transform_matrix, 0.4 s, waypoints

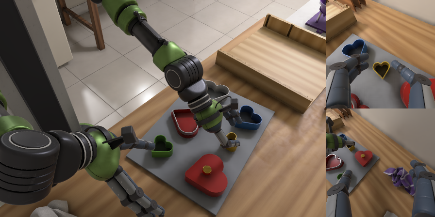R 584 -191 229, 62 34 -70, 57 -82 11, 126, tips 0 -75 146, 12 74 147, -12 74 147. L 676 104 79, 60 39 -70, 41 -90 -14, 50, tips 0 33 145, 12 -34 146, -12 -34 146. Camera 721 -383 709, -32 56 -77, 86 50 0
right matrix: 0.535 0.569 0.624 0.584 0.465 -0.815 0.345 -0.191 0.705 0.106 -0.701 0.229; gripper: 0.126; thumb: 0.000 -0.075 0.146; index: 0.012 0.074 0.147; middle: -0.012 0.074 0.147
left matrix: 0.684 0.413 0.602 0.676 0.203 -0.900 0.387 0.104 0.701 -0.142 -0.699 0.079; gripper: 0.050; thumb: 0.000 0.033 0.145; index: 0.012 -0.034 0.146; middle: -0.012 -0.034 0.146

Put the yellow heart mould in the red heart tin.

right matrix: 0.535 0.569 0.624 0.583 0.465 -0.815 0.345 -0.190 0.705 0.106 -0.702 0.230
left matrix: 0.684 0.412 0.603 0.676 0.203 -0.900 0.385 0.104 0.701 -0.141 -0.699 0.078; gripper: 0.060; thumb: 0.000 0.039 0.146; index: 0.012 -0.038 0.147; middle: -0.012 -0.038 0.147
